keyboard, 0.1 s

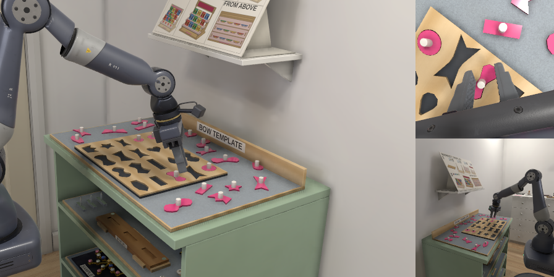R -40 509 1211, 30 96 0, 0 0 -100, 30. Base. Camera 568, 2 34 94, 100 -5 0

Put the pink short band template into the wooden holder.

> d16 s11 j4
